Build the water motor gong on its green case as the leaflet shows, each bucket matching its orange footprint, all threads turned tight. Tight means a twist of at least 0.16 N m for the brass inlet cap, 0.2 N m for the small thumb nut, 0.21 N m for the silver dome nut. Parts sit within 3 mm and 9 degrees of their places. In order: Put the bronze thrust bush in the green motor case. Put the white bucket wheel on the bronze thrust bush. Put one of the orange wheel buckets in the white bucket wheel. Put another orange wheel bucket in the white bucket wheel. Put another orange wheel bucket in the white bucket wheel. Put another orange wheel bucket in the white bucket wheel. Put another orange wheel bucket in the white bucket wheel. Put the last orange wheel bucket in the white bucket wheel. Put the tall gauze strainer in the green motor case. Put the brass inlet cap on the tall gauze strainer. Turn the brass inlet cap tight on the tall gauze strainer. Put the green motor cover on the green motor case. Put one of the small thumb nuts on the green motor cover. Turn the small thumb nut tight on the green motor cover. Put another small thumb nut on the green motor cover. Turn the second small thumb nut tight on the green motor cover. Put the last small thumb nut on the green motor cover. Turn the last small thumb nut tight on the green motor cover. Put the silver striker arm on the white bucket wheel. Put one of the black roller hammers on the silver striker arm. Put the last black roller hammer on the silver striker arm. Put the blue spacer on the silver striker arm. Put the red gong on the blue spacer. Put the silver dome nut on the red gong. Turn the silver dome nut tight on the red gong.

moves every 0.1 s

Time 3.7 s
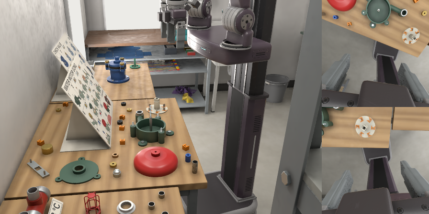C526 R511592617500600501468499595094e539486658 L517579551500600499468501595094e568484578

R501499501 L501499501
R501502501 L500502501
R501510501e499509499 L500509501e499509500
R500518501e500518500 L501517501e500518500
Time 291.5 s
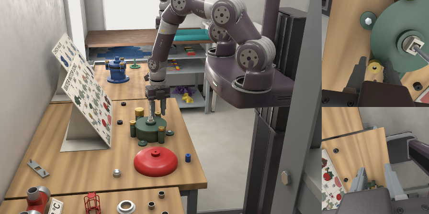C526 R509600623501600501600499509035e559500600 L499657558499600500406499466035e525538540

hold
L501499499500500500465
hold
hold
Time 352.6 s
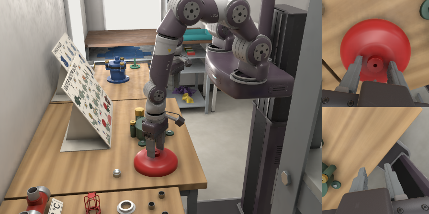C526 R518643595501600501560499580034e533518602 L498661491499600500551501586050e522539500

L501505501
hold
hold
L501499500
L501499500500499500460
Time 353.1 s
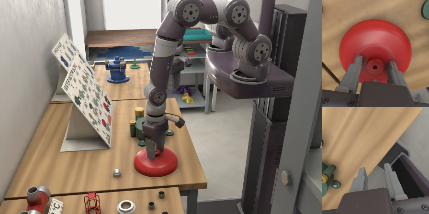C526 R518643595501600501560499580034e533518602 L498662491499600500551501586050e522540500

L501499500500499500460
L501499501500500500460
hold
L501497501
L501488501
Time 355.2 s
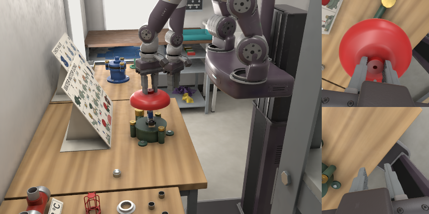C526 R518643596501600501560499580034e533518602 L492625541499600500587501550032e537515533

hold
hold
hold
L500507500
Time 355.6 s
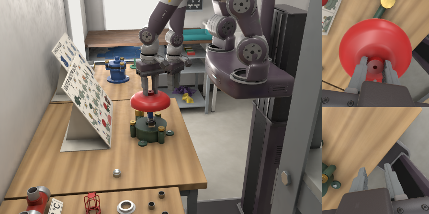C526 R518643596501600501560499580034e533518602 L492626541499600500587501550032e536515533

L500517499499500500500
L501522499
L501521500
L502517500
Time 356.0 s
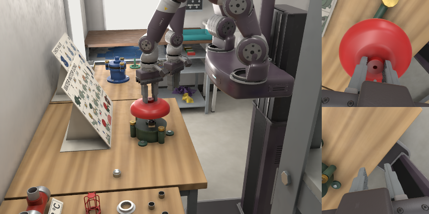C526 R518643596501600501560499580034e533518602 L492635541499600500587501550032e531520534

L502512500
L502505500
hold
hold
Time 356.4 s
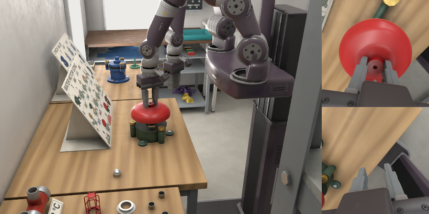C526 R518643596501600501560499580034e533518602 L492638541499600500587501550032e530523534

L501504500
L501510500
L501512499
L501509500
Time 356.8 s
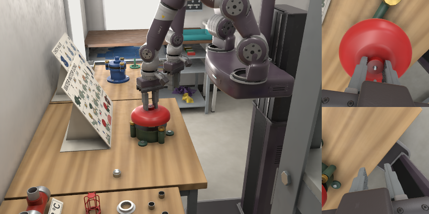C526 R518643596501600501560499580034e533518602 L492642541499600500587501550032e527525535

L501504500
hold
hold
L501500500500500501511
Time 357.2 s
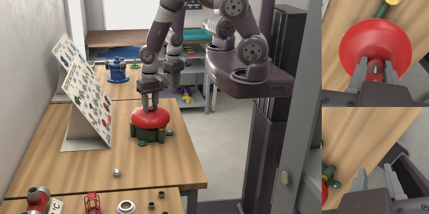C526 R518643596501600501560499580034e533518602 L492644541499600500587501550032e527526535

hold
L501499500500500500500
hold
L501493499500499500500
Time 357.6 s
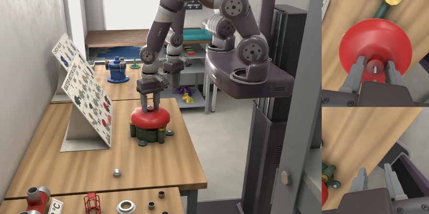C526 R518643596501600501560499580034e533518602 L492644541499600500587501550043e527526535

L500483498500498500500
L498474492500495500500
L494470483500489500500
L490476472500481500500
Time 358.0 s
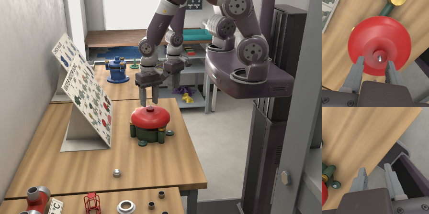C526 R518643596501600501560499580034e533518602 L490634538499600500582501557043e531520532

L486487463500473500500
L484499458500467499500
L484507457500464499500
L484512458500463500500
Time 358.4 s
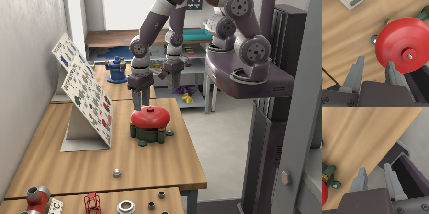C526 R518643595501600501560499580034e533518602 L484632521500600500548500588043e528522522

L485516459499462500500
L486519461499463500500
L486520461499463501500
L486522461499462501500
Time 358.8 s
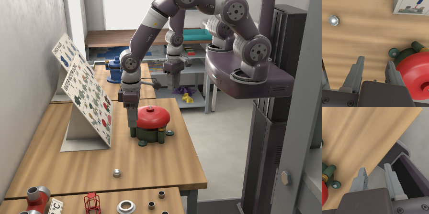C526 R518643595500600501560499580034e533517602 L477640503500600500495500600043e522530512

L486523462499463501500
L486524462500463501500
L485525462500465501500
L486526464499471500500
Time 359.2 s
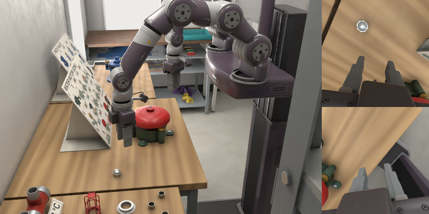C526 R518643595500600501560499580034e534517602 L471650487499600500444499583043e516542502

L487525466499479500500
L489521472499487501500
L492516479
L496511488499498501500
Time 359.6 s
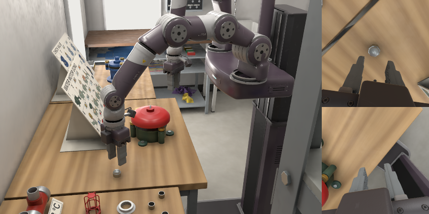C526 R518643595501600501560499580034e534517602 L466659474500600500428500569043e513555495

L499505495
hold
hold
hold
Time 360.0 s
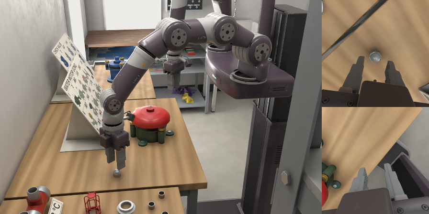C526 R518643595501600501560499580034e534517602 L466661473499600499427500568043e513556494

hold
hold
L500498502
hold
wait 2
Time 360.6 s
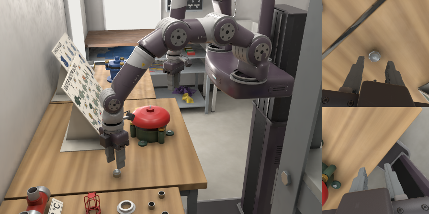C526 R518643595501600501560499580034e534517602 L465661473499600499427500568043e513556494

L502506500
L502513500501501500500
L502518500
L501519500
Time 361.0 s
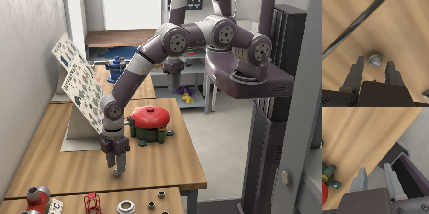C526 R518643595501600501560499580034e534517602 L466667473499600500428499569043e512560493

L501517501
L501512501
hold
L501500500
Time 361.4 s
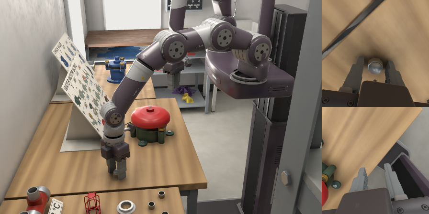C526 R518643595501600501560499580034e534517602 L466671473499600500428499569043e511565493

hold
hold
L501499501499500500460
L501499501499500500460
L501499501500500500469
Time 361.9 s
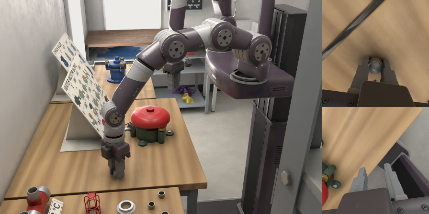C526 R518643595501600501560499580034e534517602 L466671473499600499428500569026e511565493

hold
L501498502
L504491508500499500500
L507482517500497500500
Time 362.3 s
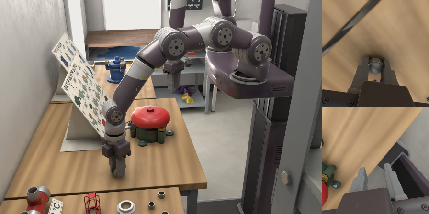C526 R518643595501600501560499580034e534517602 L467669475499600500427499568026e512563494

L511475528500490500500
L515472537500483499500
L517470541500475499500
L517471542501469499500
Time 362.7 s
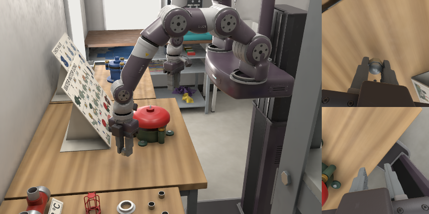C526 R518643595501600501560499580034e534517602 L472658490499600499410499545026e514548502

L518472542501466500500
L518473542501465500500
L518473543501464499500
L517473543501464499500
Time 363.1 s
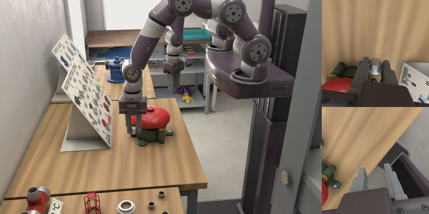C526 R518643595501600501560499580034e533518602 L479647508499600499400499494026e519535513

L517473543501464499500
L517474542501465500500
L518474543501466500500
L518474543500469500500
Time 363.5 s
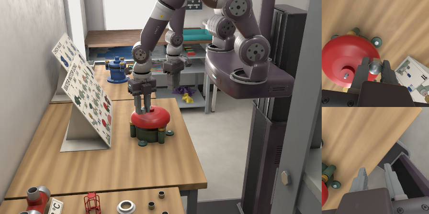C526 R518643595501600501560499580034e533518602 L486636526498600499415498447026e527524524

L517476540500476499500
L515478536501484499500
L511483528501491500500
L508488519
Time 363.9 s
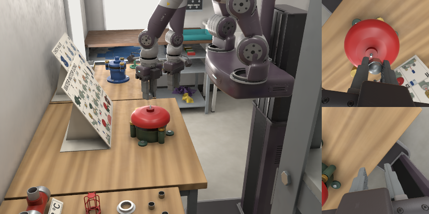C526 R518643596501600501560499580034e533518602 L491628540498600499428498430026e535517532

L505493510
hold
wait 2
L501499500
hold
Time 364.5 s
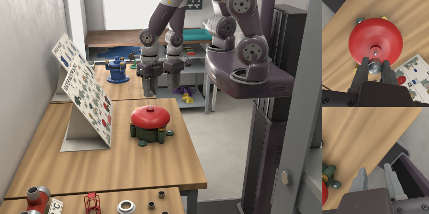C526 R518643596501600501560499580034e533518602 L492627541499600499428499430026e536516533

hold
hold
L501506499
L501513499
L500518499
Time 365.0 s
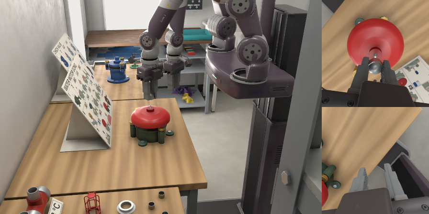C526 R518643596501600501560499580034e533518602 L492631541499600499428499430026e534518533

L501519499500500500500
L501516500
L502512500
L501509500
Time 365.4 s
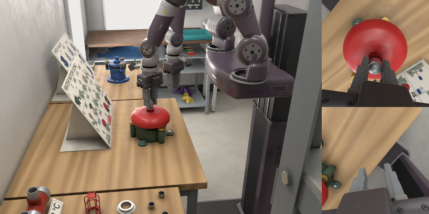C526 R518643596501600501560499580034e533518602 L492638541499600500428499430026e530522534

L501508500
L501504500
hold
hold
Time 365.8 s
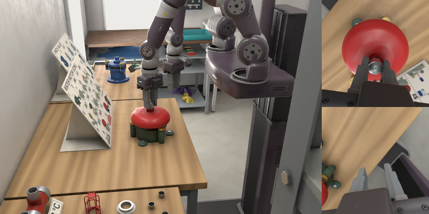C526 R518643596501600501560499580034e533518602 L492639541499600499428499430026e529524534

L501501500500523500500
L501501500500547500500
L501501500500557500500
L501501500500558500500
